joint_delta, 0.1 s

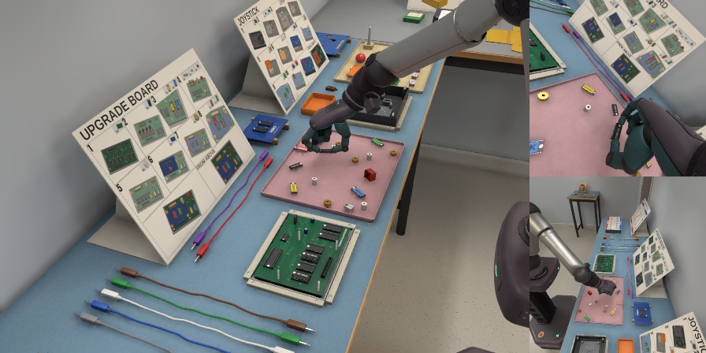R joints 14 26 -14 102 57 37 -86, 553 -132 44, 0 0 -100, 95 31 0, 16, tips 17 25 106, 18 68 108, 6 45 65, -10 42 59, -22 41 53. Torso joints 596. Base. Camera 276 859 693, 33 -75 -57, -92 -39 -3

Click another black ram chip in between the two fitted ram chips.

R399425491569451425633485t500502499i501495498m500500500r500499501l500500500
